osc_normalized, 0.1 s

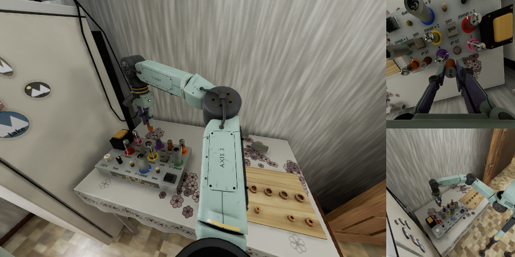R 645 407 210, 0 0 -100, 24 97 0, 23. Base. Head 20 38. Camera 237 30 566, 74 27 -62, 34 -94 0

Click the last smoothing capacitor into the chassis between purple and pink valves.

[-0.021, 0.053, -0.102, 0.000, 0.000, 0.000, 0.79, 0.000, 0.000, 0.000, 0.000, 0.000]
